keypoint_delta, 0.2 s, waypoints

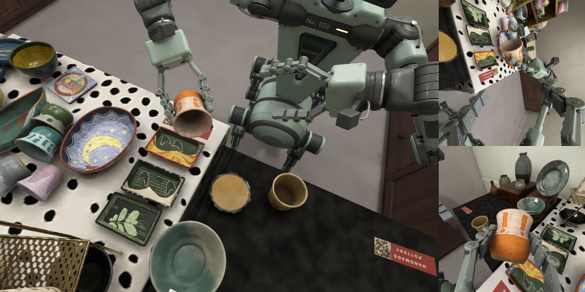R -27 405 310, 36 48 -80, -92 29 -25, 69. L 135 347 319, -82 48 32, -45 -88 15, 104. Camera 628, 8 87 49, 100 -9 0

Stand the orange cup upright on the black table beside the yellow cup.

R535495522511488509535492502 L500500500501500500500500500
